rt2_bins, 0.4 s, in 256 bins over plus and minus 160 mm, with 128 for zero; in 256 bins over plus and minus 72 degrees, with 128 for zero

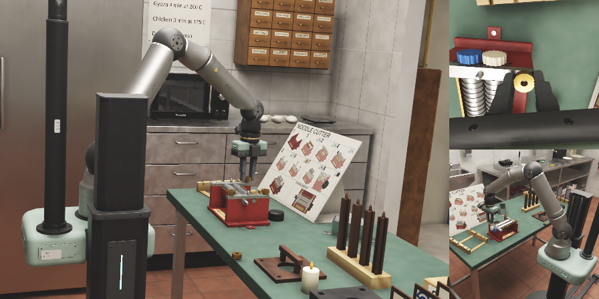R 165 -494 963, 0 0 -100, 12 -99 0, 23. Camera -1562 329 1407, 90 -38 -18, -38 -92 7

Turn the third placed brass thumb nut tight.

0 128 128 128 128 128 39 255
